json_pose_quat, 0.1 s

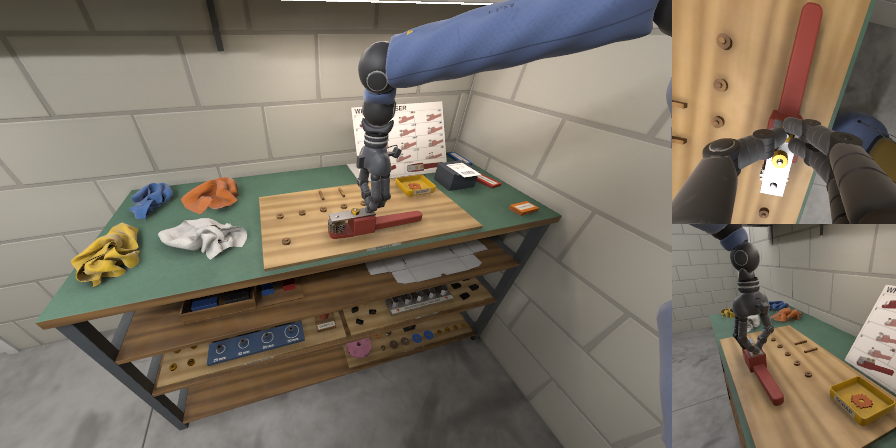R 769 -191 105, 2 0 -100, -95 -30 -2, 0, tips 0 -8 173, 15 8 175, -15 17 178. Camera 143 -15 512, 79 -9 -60, -12 -99 0
{"arm": {"position": [0.769, -0.191, 0.105], "rotation": [0.004, -0.807, 0.591, -0.007], "gripper": 0.000, "thumb": [0.000, -0.008, 0.173], "index": [0.015, 0.008, 0.175], "middle": [-0.015, 0.017, 0.178]}}

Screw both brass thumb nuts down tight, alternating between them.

{"arm": {"position": [0.769, -0.190, 0.104], "rotation": [-0.001, -0.810, 0.587, -0.004], "thumb": [0.000, -0.016, 0.174], "index": [0.015, 0.017, 0.176], "middle": [-0.015, 0.018, 0.177]}}
